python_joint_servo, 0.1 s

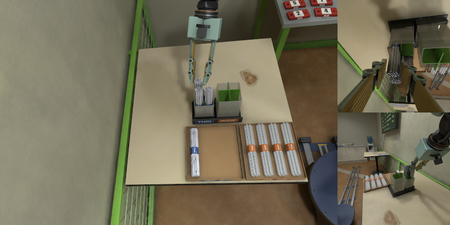R joints 34 55 79 39 67 -132, 855 -317 224, 16 60 -79, -97 26 0, 41. Torso joints 167. Camera 856 324 1070, 13 -49 -86, -99 -2 -13
arm.servo_j([0.592, 0.958, 1.373, 0.688, 1.163, -2.301])
arm.gripper.move(0.041)
torso.move(0.167)

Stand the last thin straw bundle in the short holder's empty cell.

arm.servo_j([0.591, 0.931, 1.368, 0.679, 1.187, -2.278])
